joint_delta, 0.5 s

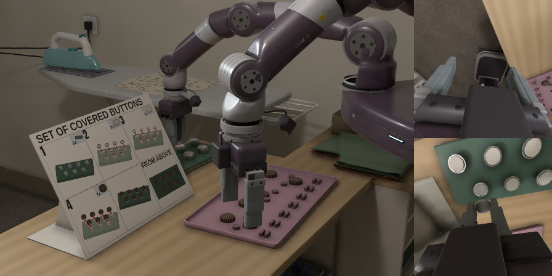R joints 49 74 7 48 0 51 7, 417 -602 884, -2 1 -100, -82 -57 1, 28. L joints 0 32 29 68 0 52 0, 535 190 1039, 0 0 -100, 0 -100 0, 94. Torso joints 797. Base. Camera 910 1104 1503, -31 -89 -33, -95 33 0

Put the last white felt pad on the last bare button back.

R499558480445500511502498 L500501500500500501500500 B500500500
